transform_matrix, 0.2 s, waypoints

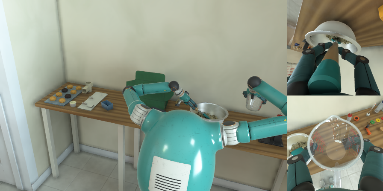R 485 -365 321, 68 -19 -71, -27 -96 0, 94, tips 0 -56 146, 12 57 147, -12 54 147. L 514 9 167, 38 -57 -73, 71 68 -17, 10, tips 0 13 144, 12 -14 147, -12 -14 146. Base. Camera -1079 -153 1027, 85 28 -45, 33 -94 3
right matrix: 0.683 -0.267 0.680 0.485 -0.186 -0.964 -0.191 -0.365 0.706 0.004 -0.708 0.321; gripper: 0.094; thumb: 0.000 -0.056 0.146; index: 0.012 0.057 0.147; middle: -0.012 0.054 0.147
left matrix: -0.597 0.709 0.375 0.514 0.452 0.684 -0.572 0.009 -0.662 -0.172 -0.729 0.167; gripper: 0.010; thumb: 0.000 0.013 0.144; index: 0.012 -0.014 0.147; middle: -0.012 -0.014 0.146
base: 0.000 0.000 0.000

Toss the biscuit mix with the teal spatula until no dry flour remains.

right matrix: 0.683 -0.267 0.679 0.484 -0.186 -0.964 -0.192 -0.365 0.706 0.004 -0.708 0.323; gripper: 0.079; thumb: 0.000 -0.020 0.142; index: 0.012 0.028 0.146; middle: -0.012 0.025 0.145
left matrix: -0.568 0.732 0.375 0.512 0.445 0.657 -0.608 0.015 -0.692 -0.178 -0.700 0.153; gripper: 0.000; thumb: 0.000 -0.014 0.129; index: 0.012 0.016 0.129; middle: -0.012 0.010 0.135
